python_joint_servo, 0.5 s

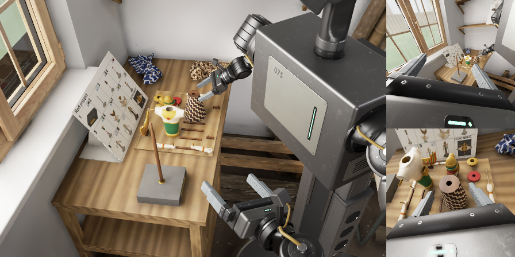R joints -51 8 66 93 -44 9 -151, 63 -655 879, 75 -34 -56, -41 -91 0, 85. L joints 34 52 -14 139 -45 20 -116, 379 128 1305, 7 -100 -7, -92 -4 -39, 110. Torso joints 872. Base. Camera 642 552 1941, -29 -66 -69, -90 44 -5
right.servo_j([-0.894, 0.137, 1.156, 1.620, -0.762, 0.154, -2.643])
right.gripper.move(0.085)
left.servo_j([0.602, 0.911, -0.239, 2.432, -0.781, 0.346, -2.026])
left.gripper.move(0.110)
torso.move(0.872)
base.move(0.000, 0.000, 0.000)

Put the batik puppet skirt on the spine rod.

right.servo_j([-0.888, 0.143, 1.151, 1.613, -0.759, 0.153, -2.644])
left.servo_j([0.602, 0.911, -0.239, 2.433, -0.781, 0.345, -2.025])
